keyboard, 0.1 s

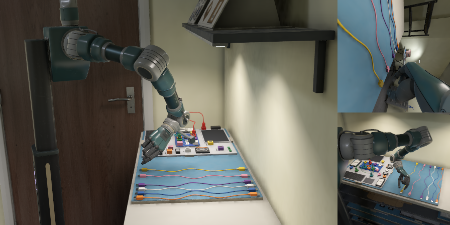R -107 535 1501, -73 69 2, -4 -2 -100, 13, tips 15 27 124, 15 67 125, 7 44 74, -10 40 66, -21 39 59. Camera 593, -1 23 97, 100 3 0

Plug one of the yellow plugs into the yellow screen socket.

> d2 f7 w1
